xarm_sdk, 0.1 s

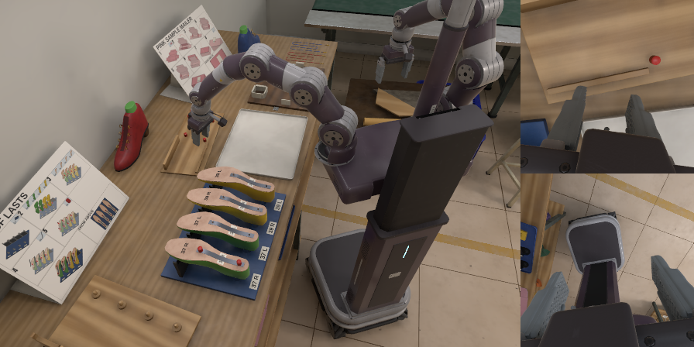R 322 -135 1110, 0 0 -100, 0 -100 0, 94. L 370 604 957, 13 14 -98, 69 -73 -1, 46. Base. Camera -734 604 1946, 65 -13 -75, -25 -97 -4
right.set_servo_cartesian([322.0, -135.1, 1110.3, 180.0, 0.0, 0.0])
right.set_gripper_position(850)
left.set_servo_cartesian([369.9, 604.1, 956.7, -179.5, -11.1, 43.4])
left.set_gripper_position(415)
base.move(0.0, 0.0, 0.0)

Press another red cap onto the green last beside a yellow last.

right.set_servo_cartesian([322.4, -135.0, 1110.1, 179.9, 0.1, 0.0])
left.set_servo_cartesian([421.2, 595.5, 932.1, -179.7, -12.0, 35.5])
